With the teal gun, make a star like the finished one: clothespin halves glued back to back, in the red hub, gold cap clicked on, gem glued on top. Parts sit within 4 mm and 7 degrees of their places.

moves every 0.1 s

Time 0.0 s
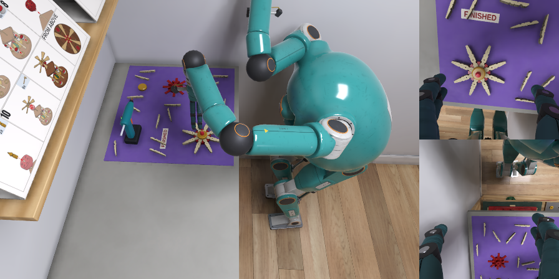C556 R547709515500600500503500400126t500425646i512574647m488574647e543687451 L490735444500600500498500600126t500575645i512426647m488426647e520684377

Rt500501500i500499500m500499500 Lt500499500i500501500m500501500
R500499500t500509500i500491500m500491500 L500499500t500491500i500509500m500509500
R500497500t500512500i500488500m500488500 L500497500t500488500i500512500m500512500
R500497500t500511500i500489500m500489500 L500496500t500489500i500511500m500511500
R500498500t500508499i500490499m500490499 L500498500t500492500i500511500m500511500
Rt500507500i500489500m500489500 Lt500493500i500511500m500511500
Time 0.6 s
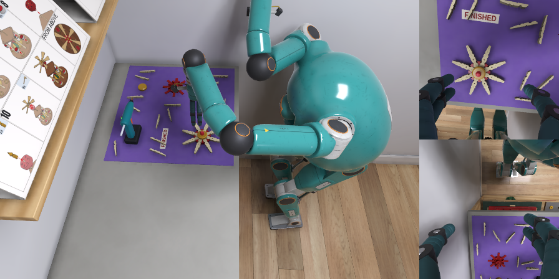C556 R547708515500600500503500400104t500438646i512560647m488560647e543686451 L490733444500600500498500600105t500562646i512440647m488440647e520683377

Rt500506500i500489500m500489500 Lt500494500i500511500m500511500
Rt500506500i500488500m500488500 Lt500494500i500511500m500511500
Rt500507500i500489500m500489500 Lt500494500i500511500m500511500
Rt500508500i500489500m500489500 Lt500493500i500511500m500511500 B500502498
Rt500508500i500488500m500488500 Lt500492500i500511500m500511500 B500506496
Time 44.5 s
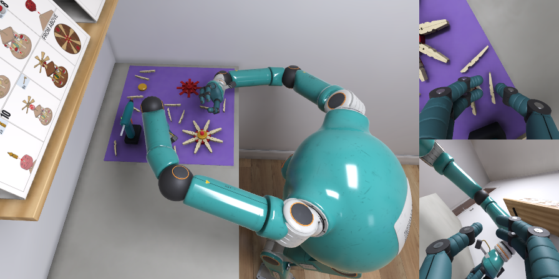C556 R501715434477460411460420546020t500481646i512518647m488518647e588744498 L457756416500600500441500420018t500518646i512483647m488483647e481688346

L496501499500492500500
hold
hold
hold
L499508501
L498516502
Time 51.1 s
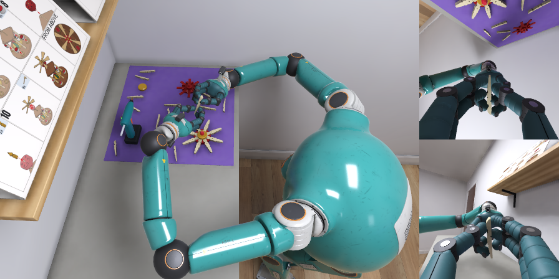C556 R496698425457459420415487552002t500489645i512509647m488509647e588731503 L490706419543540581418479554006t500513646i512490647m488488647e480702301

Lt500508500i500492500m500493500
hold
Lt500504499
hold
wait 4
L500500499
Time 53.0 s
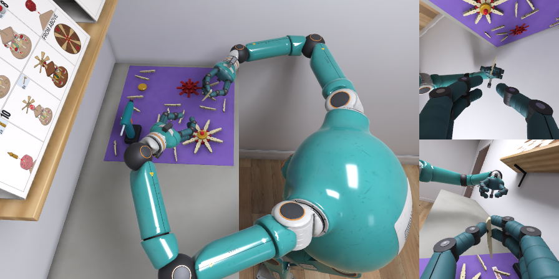C556 R503710445454501411422452540002t500489645i512509647m488509647e603713509 L483699405543540581418479554020t500519645i512482647m488482647e484700292

R511520536540498507500
R511520535541495507500
R510520534541492506500
R509519532539489505500
R509519531539486503500
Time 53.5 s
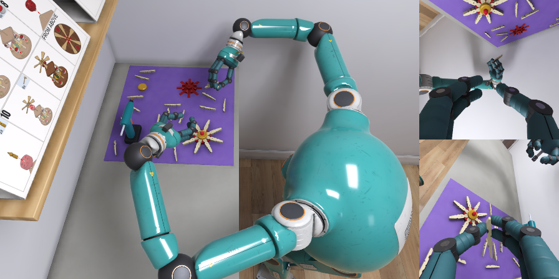C556 R509723464462556427430431484002t500489645i512509647m488509647e606699508 L483699405543540581418479554020t500519645i512482647m488482647e484700292

R508519528538484501500
R507519527538481500500
R508522528536479498500
R510529535532479496500
R512536540528480495500
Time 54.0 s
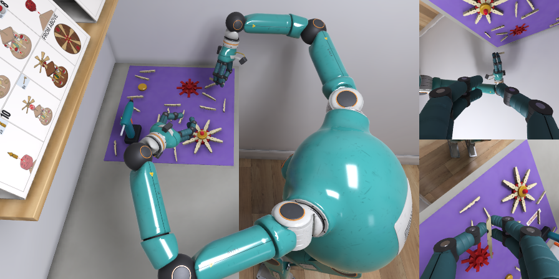C556 R514737482483592466448462423002t500489645i512509647m488509647e598694506 L483699405543540581418479554020t500519645i512482647m488482647e484699292

R511539538528479493500 L500500500
R509538531527479491500
R506533522521483491500
R504528514514489494500
R503524508507494497500
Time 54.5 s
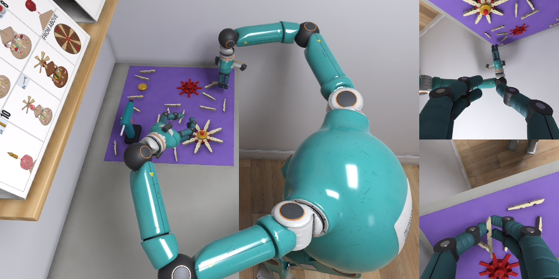C556 R518755496500600500473500404002t500489645i512509647m488509647e593697505 L483699405543540581418479554020t500519645i512482647m488482647e484699292

R501520504
R500511502
R500504500
hold
hold
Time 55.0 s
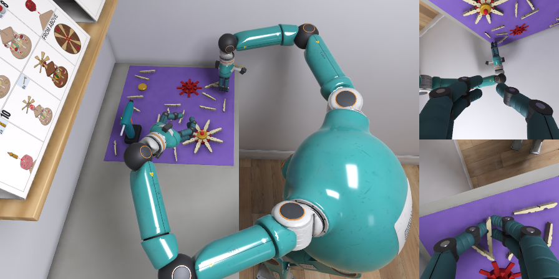C556 R518759497500600500474500403002t500489645i512509647m488509647e593699506 L483699405543540581418479554020t500519645i512482647m488482647e484699292

R503506499
R504512497501501500500
R503514498
R501511499
R500506500
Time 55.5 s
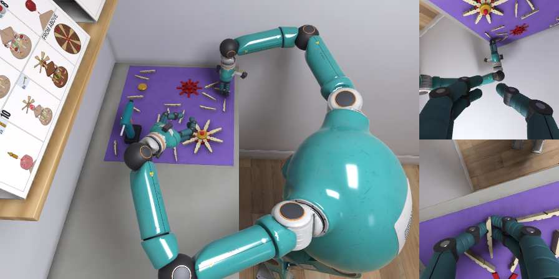C556 R519764496500600501473501404002t500489645i512509647m488509647e594700506 L483699405543540581418479554020t500519645i512482647m488482647e484700292

R500502500
R500502500
hold
Rt500506498i500495499m500495498
R500501500t500502499i500498499m500498499
R500500500t500499500i500501500m500501500
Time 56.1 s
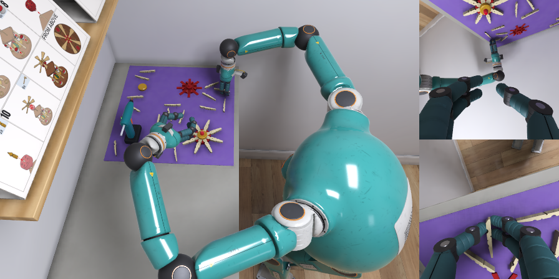C556 R519764496500600501473501404003t500489646i512509647m488509647e594701506 L483699405543540581418479554020t500519645i512482647m488482647e484700292

Rt500498500i500502500m500502500
Rt500497500i500504500m500504500
Rt500496500i500505500m500505500
Rt500494500i500508500m500507500
Ri500506500m500505500
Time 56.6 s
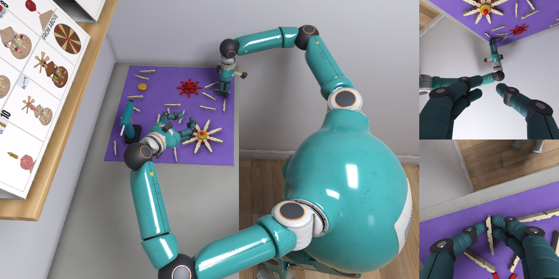C556 R519764496500600501473501404012t500484646i512513646m488514647e594701506 L483699405543540581418479554020t500519645i512482647m488482647e484700292

Rt500497500m500503500
R500497500t500500499
R500488500t500501500
R500478500
R500470500e499486498
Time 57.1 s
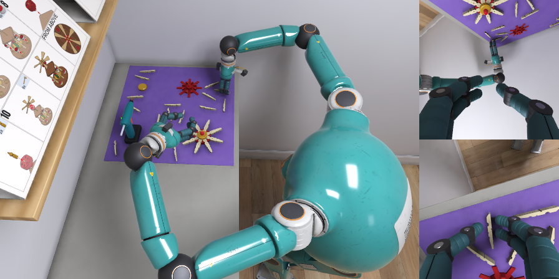C556 R519759496500600501473501404018t500482646i512517646m488517647e594699506 L483699405543540581418479554020t500519645i512482647m488482647e484699292

R500468499e499485497
R500474500
R500485500
R500493500
hold
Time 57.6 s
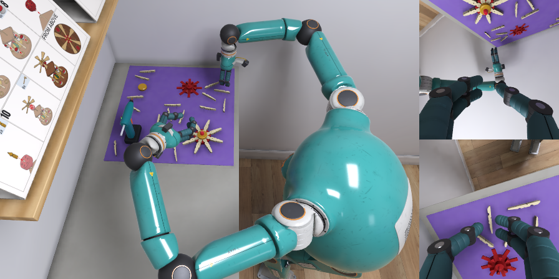C556 R519748496500600501473501404017t500482646i512517646m488517647e594694505 L483699405543540581418479554020t500519645i512482647m488482647e484699292

hold
hold
B501497507
B504491522
B507483540
B509477553
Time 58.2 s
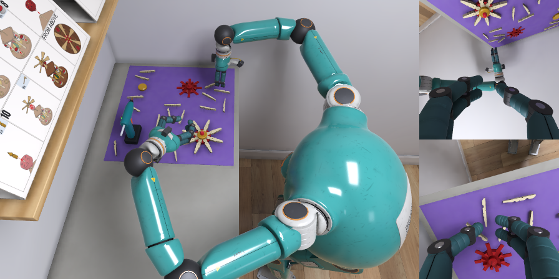C556 R512748494500600501479501402017t500482646i512517646m488517647e586694508 L481699401538540584415479548020t500519645i512482647m488482647e489699289

B510475560
B511476558
B509479549
B506486534
B503493517
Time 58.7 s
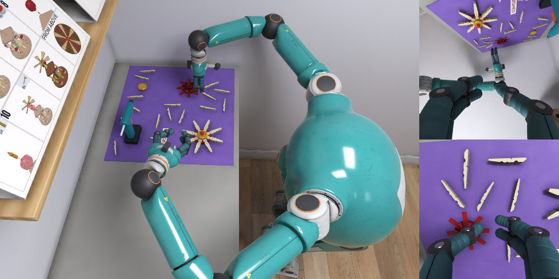C556 R491748488500600501497501400017t500482646i512517646m488517647e560694514 L478699390522540589408480532020t500519645i512482647m488482647e507699281

B501495512
B501490524
B502482542
B503476555
B504473560
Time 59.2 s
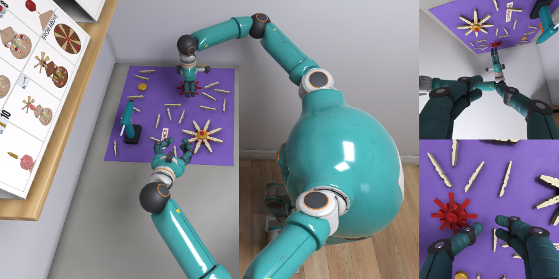C556 R479748480500600501510501401017t500482646i512517646m488517647e545694515 L479699382511540591404479520020t500519645i512482647m488482647e521699277

B504474558
B503479548
B502486533
B501494516
B499495512
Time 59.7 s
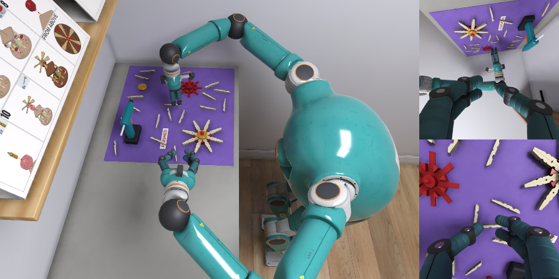C556 R467748470500600501525501403017t500482646i512517646m488517647e527694514 L481699373497540592402479506020t500519645i512482647m488482647e539699275

B498489525
B497481544
B497475557
B497473560
B497474556
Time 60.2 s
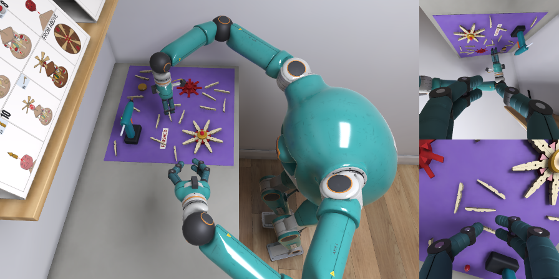C556 R459748457499600501540501408017t500482646i512517646m488517647e510694511 L488699363482540590403479490020t500519645i512482647m488482647e561699276

B497479547
B498487530
hold
hold
hold
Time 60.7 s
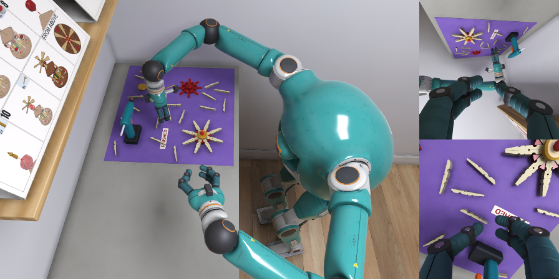C556 R455748449499600501549501413017t500482646i512517646m488517647e501694507 L493699358473540588404479480020t500519645i512482647m488482647e573699279

hold
hold
hold
hold
R498500510500490500500
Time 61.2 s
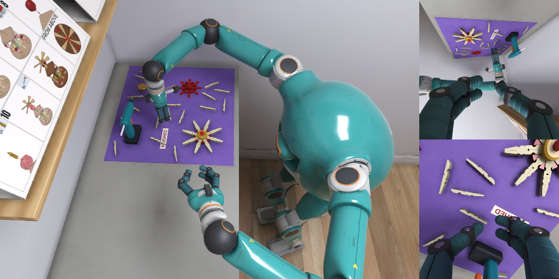C556 R455748448499600501549501413017t500482646i512517646m488517647e501694507 L493699358474540588404479481020t500519645i512482647m488482647e573699279

R495500522500479500500
R492500535501468500500
R490500543501459499500
R489500547501454499500
R488501550501451499500
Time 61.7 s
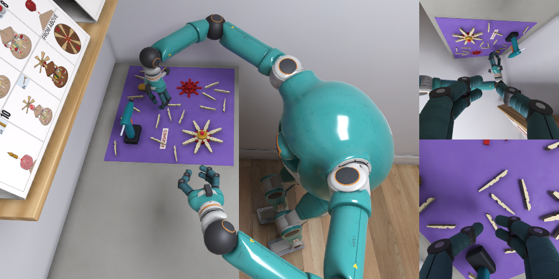C556 R450748467499600500590501457017t500482646i512517646m488517647e507695516 L493699358474540588404479481020t500519645i512482647m488482647e573699279

R488503551501450500500
R489504550501450500500
R489504549502451500500
R489504548502452500500
R489505547501452499500e506500505
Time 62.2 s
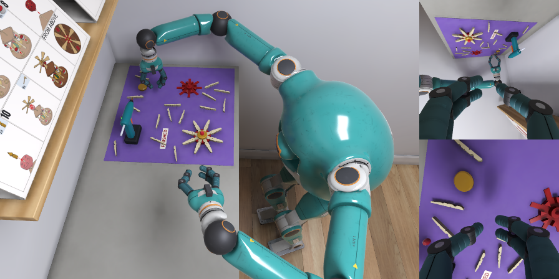C556 R444750491499600500593500537017t500482646i512517646m488517647e512696523 L493699358474540588404479481020t500519645i512482647m488482647e573699279

R489507547501452499500
R489507547501453500500
R489508546501454500500
R490508544501456500500
R491508540501459500500
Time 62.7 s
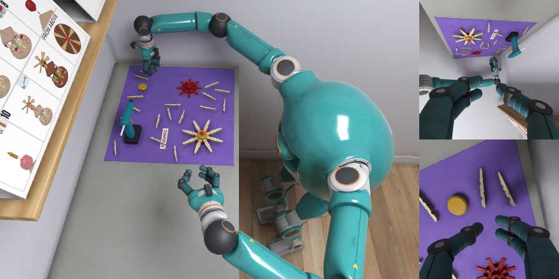C556 R437754518500600500526500597017t500482646i512517646m488517647e512699522 L493699358474540588404479481020t500519645i512482647m488482647e573699279

R493507532501467500500
R495505523501476500500
R497503512500486500500
R499501504
hold
